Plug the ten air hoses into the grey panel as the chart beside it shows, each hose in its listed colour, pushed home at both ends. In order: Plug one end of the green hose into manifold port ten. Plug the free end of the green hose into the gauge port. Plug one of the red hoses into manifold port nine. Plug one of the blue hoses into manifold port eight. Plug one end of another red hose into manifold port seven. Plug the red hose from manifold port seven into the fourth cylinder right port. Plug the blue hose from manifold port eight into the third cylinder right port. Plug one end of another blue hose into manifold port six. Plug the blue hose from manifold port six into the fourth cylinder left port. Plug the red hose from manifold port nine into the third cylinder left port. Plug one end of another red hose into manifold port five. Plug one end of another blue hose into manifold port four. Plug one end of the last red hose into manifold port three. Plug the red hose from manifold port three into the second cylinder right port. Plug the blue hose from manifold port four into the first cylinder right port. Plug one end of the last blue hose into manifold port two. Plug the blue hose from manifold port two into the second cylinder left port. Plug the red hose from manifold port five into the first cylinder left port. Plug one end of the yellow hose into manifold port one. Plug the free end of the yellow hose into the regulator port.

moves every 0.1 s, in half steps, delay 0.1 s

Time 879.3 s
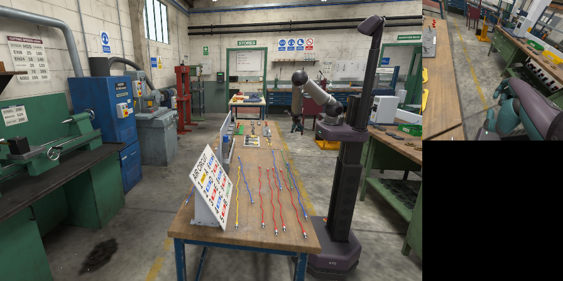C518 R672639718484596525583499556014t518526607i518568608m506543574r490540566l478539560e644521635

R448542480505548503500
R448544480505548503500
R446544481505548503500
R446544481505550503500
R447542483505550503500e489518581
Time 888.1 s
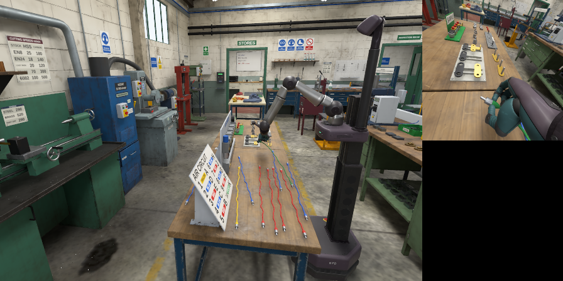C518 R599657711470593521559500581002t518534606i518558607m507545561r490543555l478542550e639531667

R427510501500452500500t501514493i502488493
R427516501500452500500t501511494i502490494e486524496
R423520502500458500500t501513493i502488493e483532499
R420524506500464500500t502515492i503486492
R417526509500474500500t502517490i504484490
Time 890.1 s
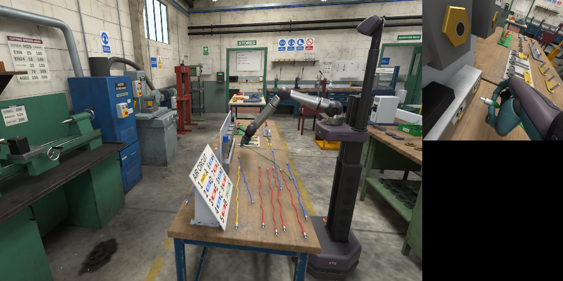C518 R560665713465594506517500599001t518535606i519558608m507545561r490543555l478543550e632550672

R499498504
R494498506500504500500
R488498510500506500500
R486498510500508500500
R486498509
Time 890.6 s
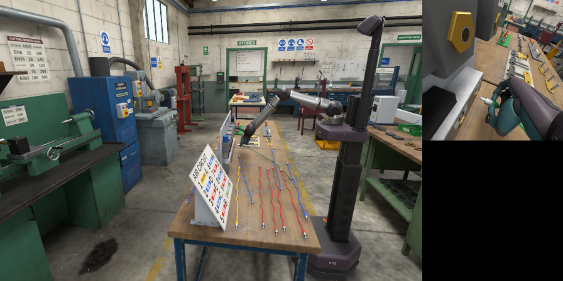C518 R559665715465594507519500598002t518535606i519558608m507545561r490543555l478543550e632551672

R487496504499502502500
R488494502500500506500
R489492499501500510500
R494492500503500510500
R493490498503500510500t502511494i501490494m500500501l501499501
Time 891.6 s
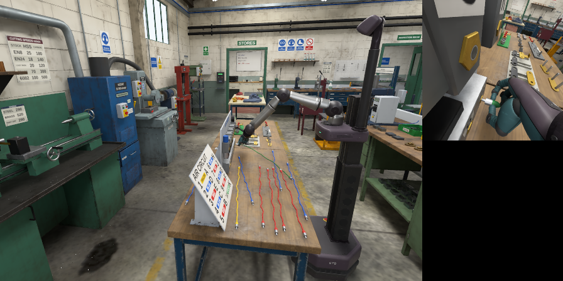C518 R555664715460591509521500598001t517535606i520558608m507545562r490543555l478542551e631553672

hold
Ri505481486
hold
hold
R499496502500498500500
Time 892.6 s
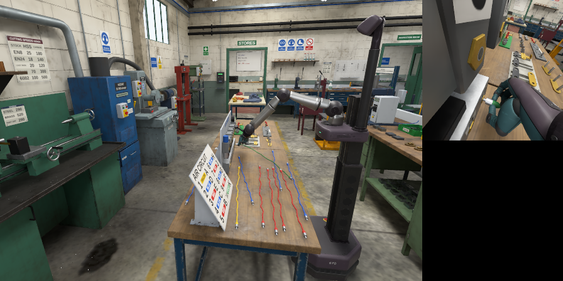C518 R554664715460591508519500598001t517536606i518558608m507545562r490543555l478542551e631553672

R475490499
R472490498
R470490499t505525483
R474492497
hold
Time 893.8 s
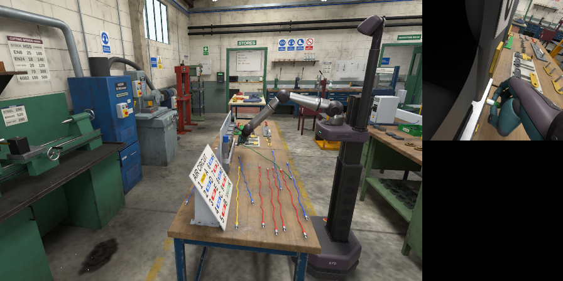C518 R552664716460591508519500598001t514536605i518559608m507545562r490543555l478542551e631555673

R510498497
hold
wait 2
R503498497t502513492i503486492
R499498498t499500500i500499500
Rt500498500i500502500
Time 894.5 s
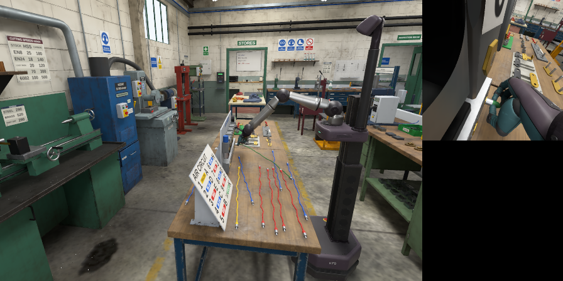C518 R553664716460591508518500598001t516536606i518558608m507545562r490543555l478542551e631554673

R500498500t500496500i499504499
R502494499t500491501i499509499m500499503r500499502l500499501
R508486500t501490501i499509499m500499506r500498506l501497503
R518474497t501495500i499505499r500499504l500498505e505470490
R534464494m500500506r500497504l500499503
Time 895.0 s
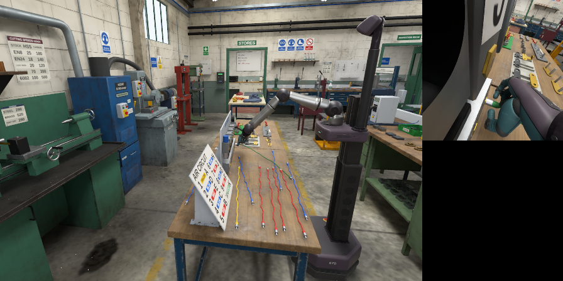C518 R553663715460591507518500598016t516526607i517569608m507544567r490541559l479539553e631553673

R553458488500498500500i500499500m500500506r500499505l500500502
R569456481500496500500m500499505l500501503
R579464465500488500500
R580472448499480498500i500499500r500500502l500500503
R574486427499470498500
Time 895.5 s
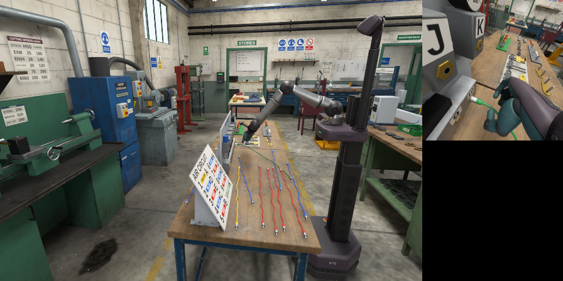C518 R563655713459591507516500599015t517526606i517568607m507543574r490540565l478540557e635540669

R565494413499462498500
R559502400499456498500l501500501
R556504397499452498500
R556504395499452498500
R556504395499452498500
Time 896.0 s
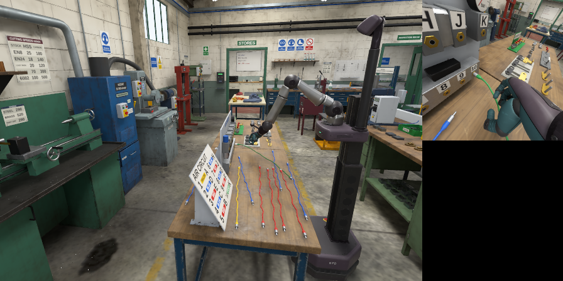C518 R577654692460592495486500599014t517526606i517567607m507543574r490540566l479539560e639528658

R554502396499452498500
R554504396499452498500
R552504396499452498500
R551504394501452498500
R552504396502452499500
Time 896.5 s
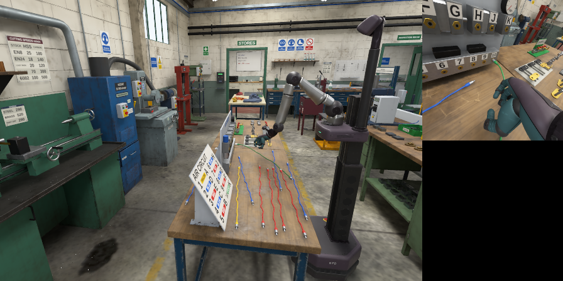C518 R588655672465592483456500590014t517526606i517567607m507543574r490540566l479539560e642524658

R551502394500450500500
R554504396500450500500
R552504396499452498500
R554504396499452498500
R551504394499452498500
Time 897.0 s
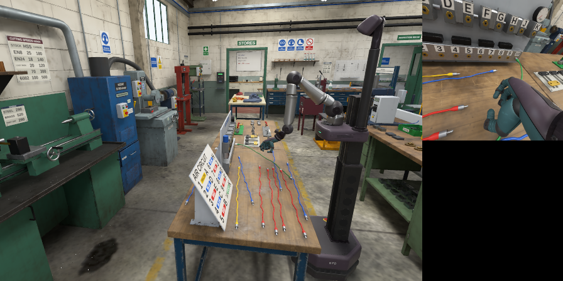C518 R598656650474593474428500569014t517526606i517567607m507543574r490540566l479539560e642523658

R553504394500452500500
R551504394500452500500
R553504394502452499500
R552502396502452499500
R553504394502452499500
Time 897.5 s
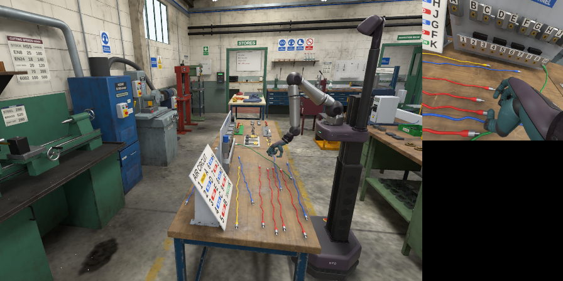C518 R610657625486593467407500538014t517526606i517567607m507543574r490540566l479539560e641524652

R554504396500452500500
R551504394500452500500
R552504396500452500500
R549510401502456499500
R545518413502460499500
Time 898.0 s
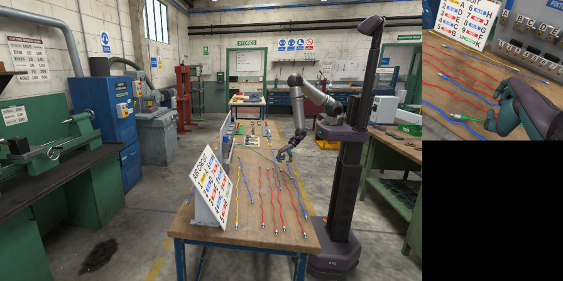C518 R621658603498594466400500504014t517526606i517567607m507543574r490540566l479539560e639526643

R534534433500470500500
R524550455500478500500
R516560476
R508562491
R504552499
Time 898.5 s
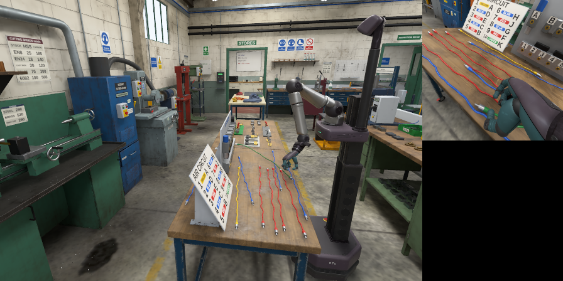C518 R627667591505594467401500486014t517526606i517567607m507543574r490540566l479539560e635535635

R502538501
R502520501
hold
hold
hold
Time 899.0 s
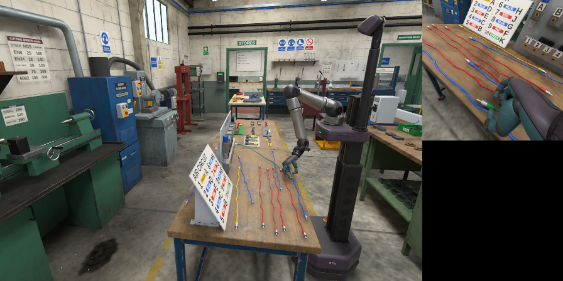C518 R627674591505594467401500486014t517526606i517567607m507543574r490540566l479539560e631543634

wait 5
R502504499t500502500i500498500
R501510496t501508498i501493498m500500498r500500498l500500498
R501518491t501503499i501497499m499500500r499500500l500500499
R501522489500502500500t501509497i501492497m500500498r500500498l500500498
R501520491t500498500i500499500m500500501r500500501l500500501
R501516496t500503499i500495499m500500499r500501499l500500499
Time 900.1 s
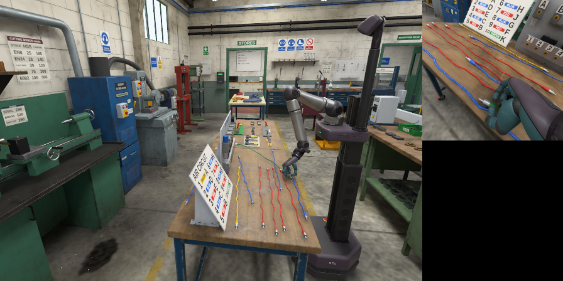C518 R627677589505594467401500486003t518534604i518561605m506543572r490540565l479539558e631546632

R496508499t500495502i499505502m500500502r500500502l500500501
R487504500i499504502r500500501
R483500499m500501502
R483500499
R487508500
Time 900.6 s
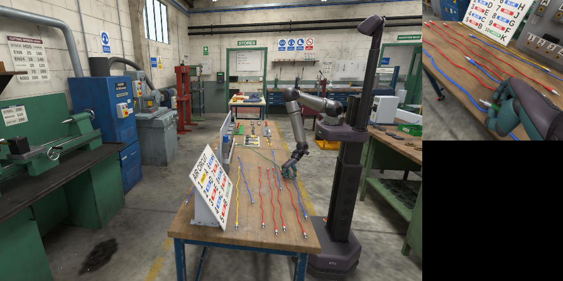C518 R625679588505594467401500486010t518529606i518564608m506543574r490540566l478539559e630548632

R494518502
R499518502
hold
Rt498500502
R498514501t498500503
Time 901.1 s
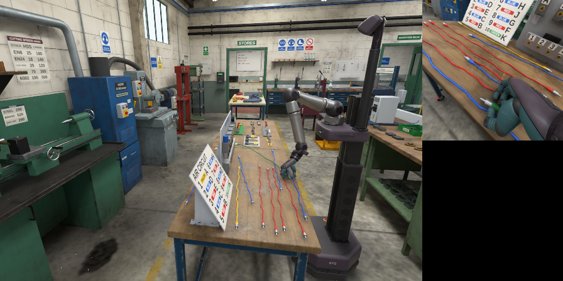C518 R624679588505594466401500486010t519529604i518565608m506544574r490540566l478539559e630549632

Rt497500503
Rt497500504
hold
Rt497500504
Rt496500504
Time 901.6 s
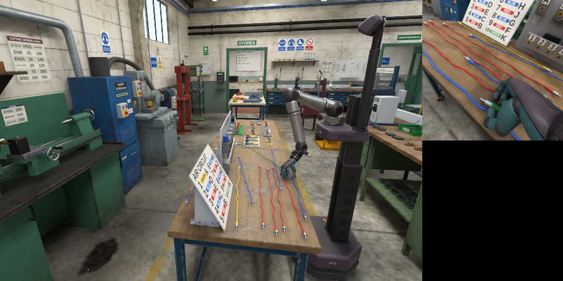C518 R624679588505594466401501486010t519529605i518565608m506544574r490540566l478539559e630549632

Rt497499503i500495500
Rt498499502
Rt499499501i501495500
Ri501494499
hold
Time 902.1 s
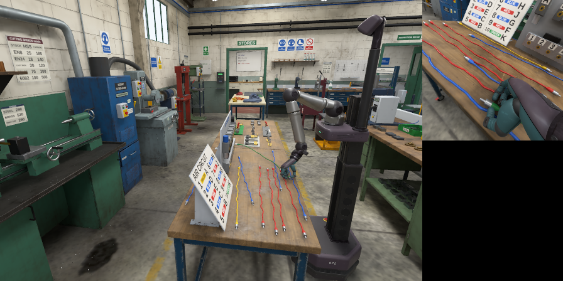C518 R624679589505594467401501486009t519529605i518562609m506544574r490540566l478539559e630548632

Rt498500501i500498499
Rt499507499i501493496m500500498r500500499l501500499
Rt499504500i501494497m500500499l501500500
Rt499511497i502487493m500500497r500500497l500500498
Rt500517494i503482490m500500497r500500497l500500497
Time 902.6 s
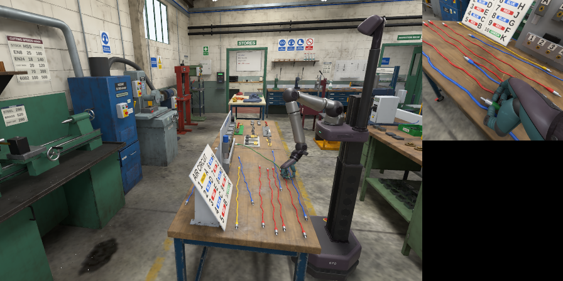C518 R624680588505594466401500486004t520532603i519558606m506544573r490540565l479539559e630549632

Rt500518493i504481489m500500497r500500497
Rt500518492m500500497r500500497l501501498
Rt500519491i504479486m500500497r500500497l501501498
Rm500500497l500501498
Rm500500497r500500497l500500498
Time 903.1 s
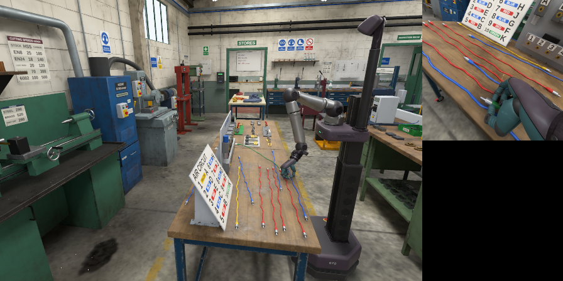C518 R624679589504594466401500487002t520534605i519558608m506544568r490540560l479540555e630549632

hold
Rt500519490i504478485m500500497r500501498l500501498
hold
hold
R502506499t500518491i504480486
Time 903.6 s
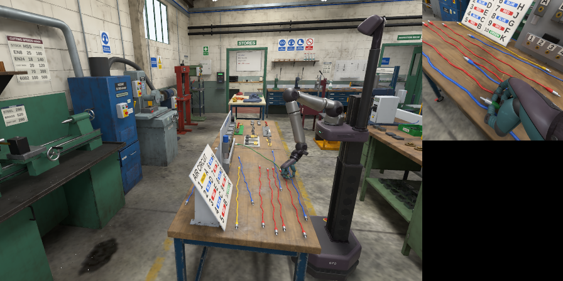C518 R624679589504594466401500487002t520534605i519558609m507544564r490541558l478541552e630549632

R502500501t499509497i502490493m500500503r500499502l501499502
R502498501t498498501i500504498m500501507r500499506l500499503
Rt498492501i499510499m500501508l500499505
R502496501t497491501i498511499m500500506l500499503
R503492503t497491502i498508501m500499504r500500502
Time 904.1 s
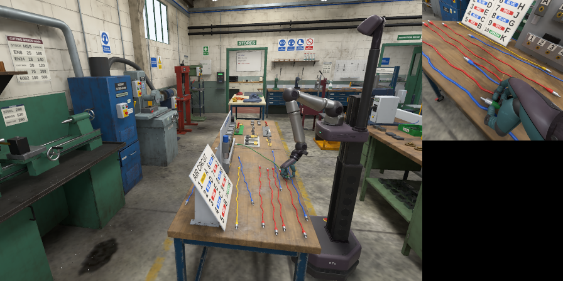C518 R624679588505594467401500487005t519533605i519561607m507544570r491540562l478540555e630548632

R505482503t497493501i499502500r500500502l500500502
R502474501t498496501l500500502
R502468501t500501500i500499500r500500502
R502468501t501503500l501499502
R502474501
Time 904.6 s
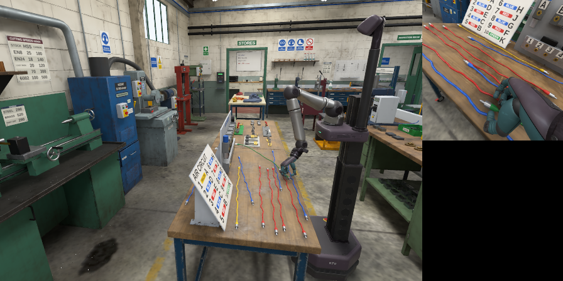C518 R624675589505594467401500487017t516524607i517568607m507543574r491540566l478540559e631544632

R502480501
hold
R502494501
hold
hold
R503502503
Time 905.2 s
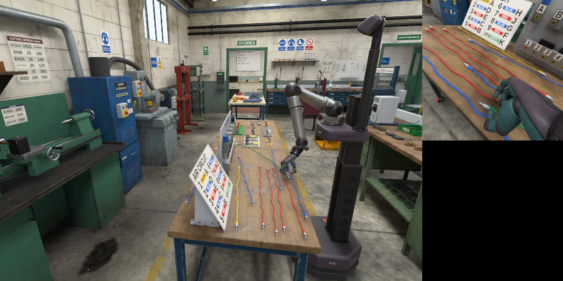C518 R624672589505594467401500486015t517526607i517568608m507543574r491540566l479539560e633540633

R502504508
R503506510
R504508511
R504508511
R503508510
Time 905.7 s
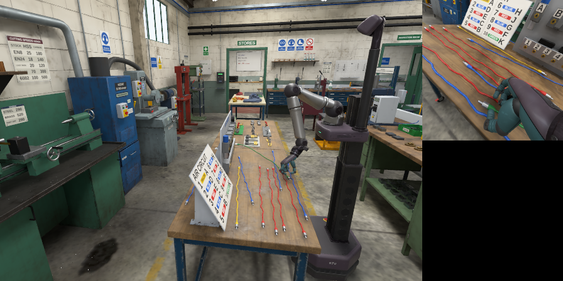C518 R624673590505594467401500486015t517526607i517568608m507543574r491540566l479539560e632541634

R502504508
hold
hold
hold
R501504498500502500500t501503500i500497500
R503512495500506500500t501504498i501495498m500500499r499501499l500500499
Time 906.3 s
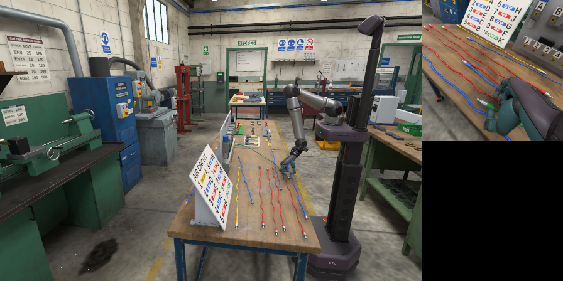C518 R624674591505594467401500487014t517526607i517568608m507543574r491540566l479539560e632542634

R501520491500508500500t500503500i500498500m500500501r499501500l499500500
R500526492500508500500t500505498i501494498m500500499r500501499l500500499
R498528494t500500501i500501501m500500501r500500501l500500501
R499526498t501503499i501495499m500500499r500500499l501500499
R500522500t500498501i499503501m500500501r500500501l500500501
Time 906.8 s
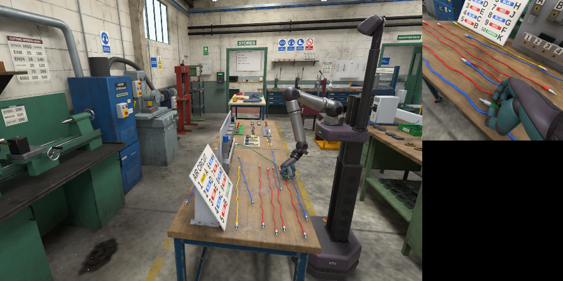C518 R624678589504594466400501491006t517531605i518562606m507543573r490540566l479539559e630547632

R500516500
R498516501
Rt499498503
R498514501t499497504i499503502l500500499
hold
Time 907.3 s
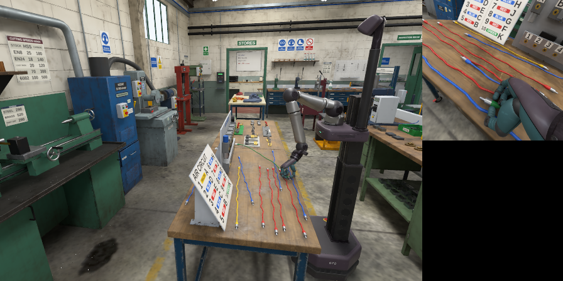C518 R624679589504594466400501491007t518531604i518563607m507543574r490540567l478539560e630549631

Rt499497504i499504502
hold
Rt499498503i500496501
Rt499498502
hold
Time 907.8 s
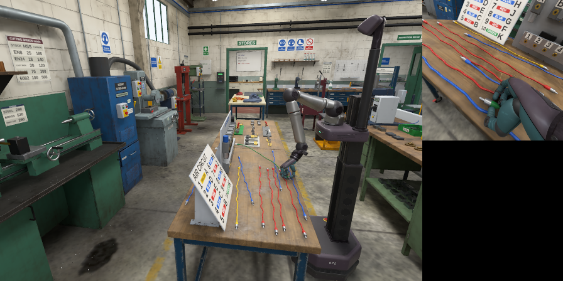C518 R624679589504594466400501491008t518530605i518564608m507543574r490540567l478539559e630549631

Rt499499501i501494499
hold
Rt499501501i500498499r500500499
R506514500500500500500t500508498i502492496m500500498r500500498l501500499
Rt499506499i501494497m500500499r500500499
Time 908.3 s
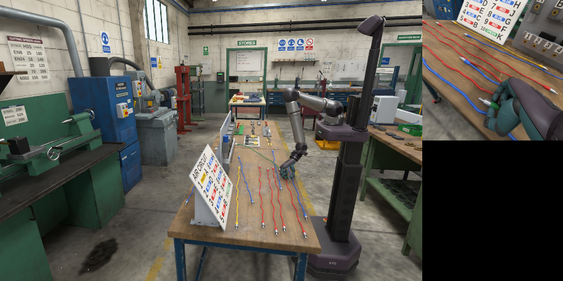C518 R623680589503594466400500491007t518529605i518560608m507543574r490540566l478539559e630549631

Rt500512495i502487493m500500497r500500497l501501498
Rt501519492i503482489m500500497r500500497l501500497
Rt501518491i504482489m500500497
Rt501518491i504481489m500500497r500500497l500500498
Rt501519490i504480488m500500497r500500497l500500498
